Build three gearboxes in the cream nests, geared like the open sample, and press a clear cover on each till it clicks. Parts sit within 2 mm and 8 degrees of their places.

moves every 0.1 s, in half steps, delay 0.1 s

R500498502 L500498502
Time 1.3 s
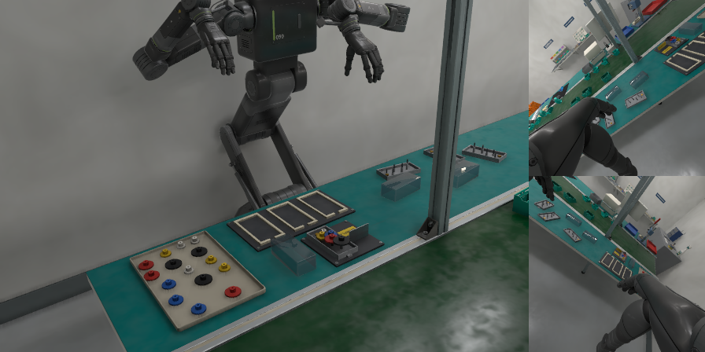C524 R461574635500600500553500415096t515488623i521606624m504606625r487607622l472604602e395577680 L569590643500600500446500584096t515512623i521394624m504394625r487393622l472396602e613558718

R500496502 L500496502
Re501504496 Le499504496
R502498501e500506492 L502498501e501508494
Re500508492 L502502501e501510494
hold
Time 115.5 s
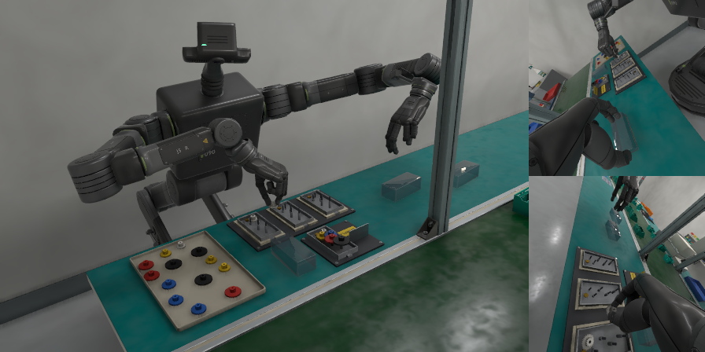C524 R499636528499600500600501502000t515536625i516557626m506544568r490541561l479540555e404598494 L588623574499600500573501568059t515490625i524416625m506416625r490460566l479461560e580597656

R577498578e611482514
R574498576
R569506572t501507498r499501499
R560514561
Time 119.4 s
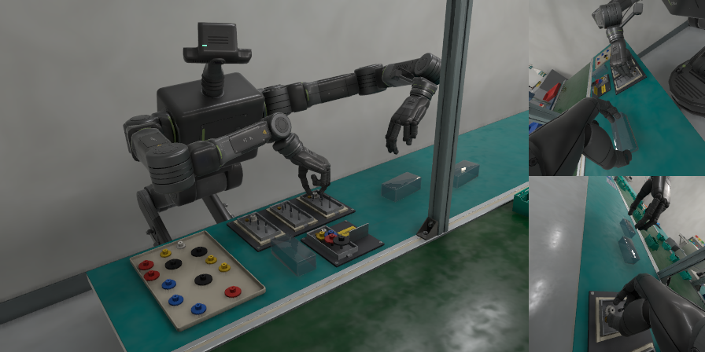C524 R526645554500600500600500502008t515530625i515564626m506543574r490541565l478540558e441598501 L588623574499600500573501568059t515490625i524416625m506416625r490460566l479461560e580597655

R487464489500498500500e484476496
R475460475500496500500l500499501
R457470449500492500500
R441484428500488500500
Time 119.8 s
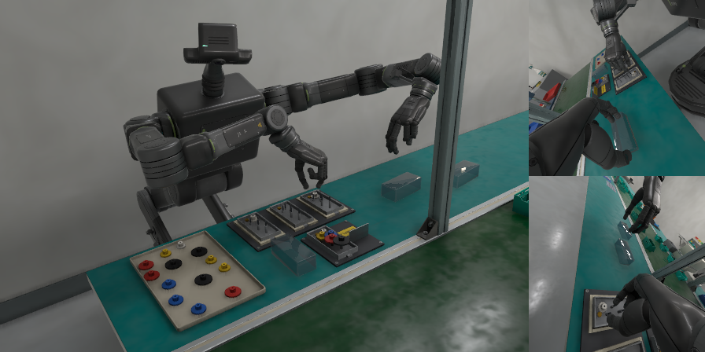C524 R523638550500600500600500504008t515530625i515564626m506543574r490540566l479539559e437594500 L588623574499600500573501568059t515490625i524416625m506416625r490460566l479461560e580597655

R432494418500486500500
R429496414500486500500e399518482
R429498414500486500500e400518488
R429498414500486500500e404520495
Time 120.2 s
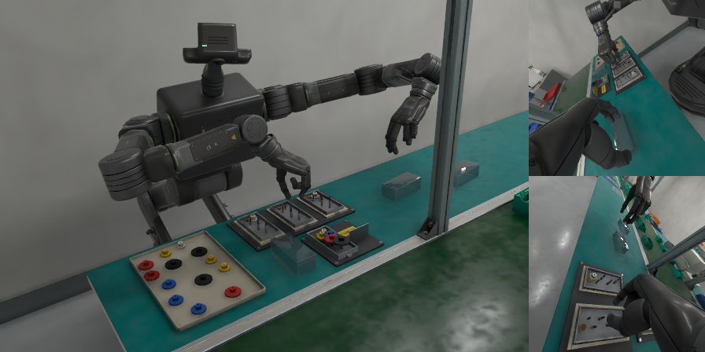C524 R509637532500600500599500514008t515530625i515564626m506543574r490540566l478539560e418598494 L588623574499600500573501568059t515490625i524416625m506416625r490460566l479461560e580597655

R429500414500486500500e409524500
R431498414500486500500e421518505
R432500416500486500500
R431498414500486500500
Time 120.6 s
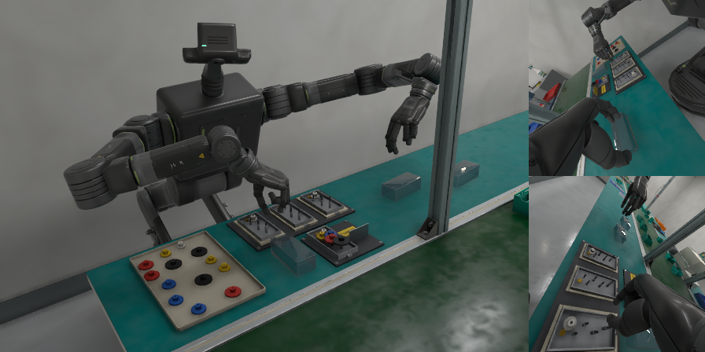C524 R495637514501600500597499524008t515530625i515564626m506543574r490540566l478539560e398602494 L588623574499600500573501568059t515490625i524416625m506416625r490460566l479461560e580597656

R429498414498486500500
R430498416499486502500
R430498416500486502500e462506512
R432500416500486500500e469504510
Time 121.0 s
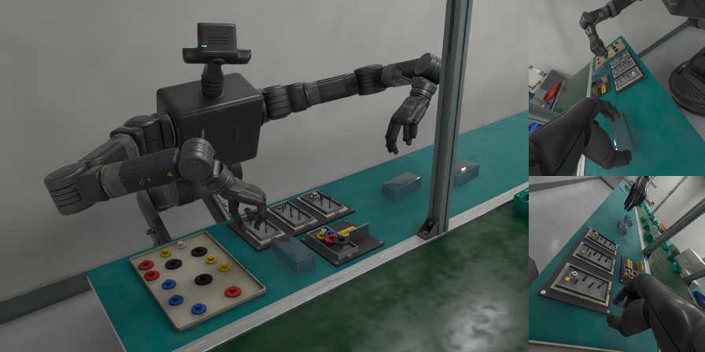C524 R481637496500600500594500533009t515530625i515564626m506543574r490540566l478539560e386605496 L588623574499600500573501568059t515490625i524416625m506416625r490460566l479461560e580597656

R441506426498490500500e477506508
R450514440498494500500e485508506
R465514457
R477514473
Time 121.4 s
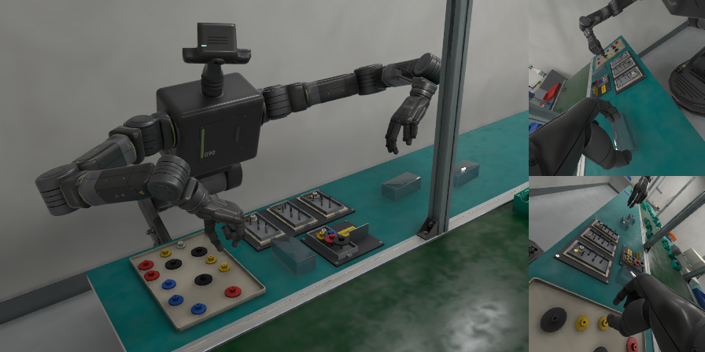C524 R470639481501600500592500539009t515530625i515564626m506543574r490540566l478539560e380607498 L588623574499600500573501568059t515490625i524416625m506416625r490460566l479461560e580597656

R488510486
R495504497
hold
hold
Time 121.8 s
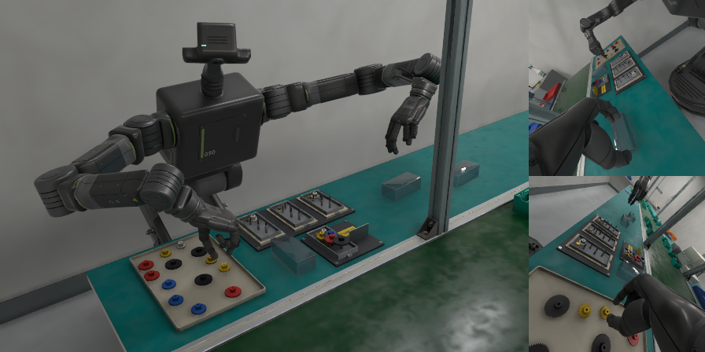C524 R468641478500600500592500539009t515530625i515564626m506543574r490540566l478539560e379608498 L588623574499600500573501568059t515490625i524416625m506416625r490460566l479461560e580597656

hold
R500508500
R500518500
R500530500
R498532500
